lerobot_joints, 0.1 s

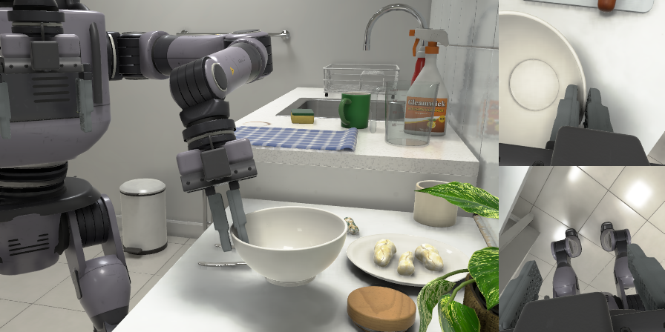R joints 118 8 -101 87 -61 86 -105, 404 2 232, 0 0 -100, 0 -100 0, 94. L joints 92 28 -98 76 74 -70 24, 613 183 100, 40 4 -92, -42 -88 -22, 11. Torso joints 334. Camera 1138 -108 349, -83 50 -24, 51 86 1
{"right_j1.pos": 118.4, "right_j2.pos": 7.8, "right_j3.pos": -100.6, "right_j4.pos": 86.8, "right_j5.pos": -61.5, "right_j6.pos": 85.8, "right_j7.pos": -104.7, "right_grip.pos": 100, "left_j1.pos": 92.3, "left_j2.pos": 28.0, "left_j3.pos": -98.1, "left_j4.pos": 76.1, "left_j5.pos": 73.7, "left_j6.pos": -70.1, "left_j7.pos": 24.4, "left_grip.pos": 12, "t1.pos": 333.6}

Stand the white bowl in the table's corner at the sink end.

{"right_j1.pos": 118.5, "right_j2.pos": 7.9, "right_j3.pos": -100.6, "right_j4.pos": 86.8, "right_j5.pos": -61.4, "right_j6.pos": 86.0, "right_j7.pos": -104.7, "right_grip.pos": 100, "left_j1.pos": 94.2, "left_j2.pos": 35.3, "left_j3.pos": -99.7, "left_j4.pos": 88.5, "left_j5.pos": 71.0, "left_j6.pos": -74.4, "left_j7.pos": 38.2, "left_grip.pos": 0, "t1.pos": 332.5}
